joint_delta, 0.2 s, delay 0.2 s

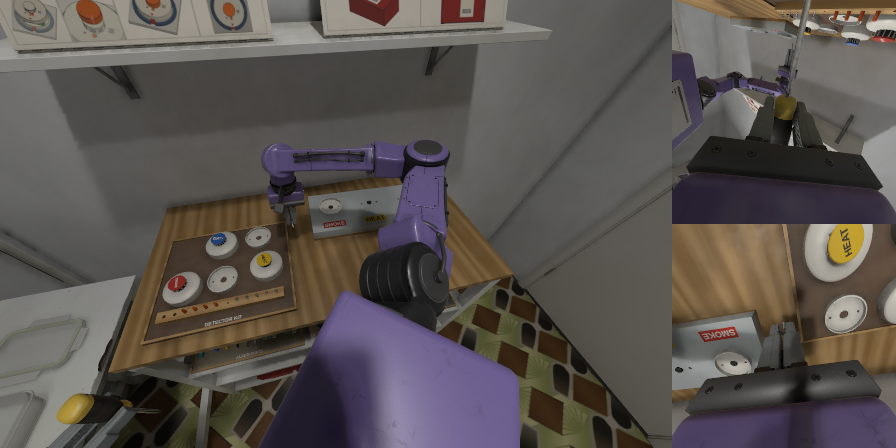R joints 129 87 48 112 -57 -104 107, 429 -423 127, 1 1 -100, 77 63 1, 8. L joints 79 74 76 122 14 -47 -103, 396 81 194, 0 -100 -6, 100 0 0, 29. Torso joints 804. Base. Head -62 49. Camera 86 -69 647, 30 -58 -76, -89 -46 0

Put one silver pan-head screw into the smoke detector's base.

R524593514375487427347492 L500500500500500500500471 B500500500
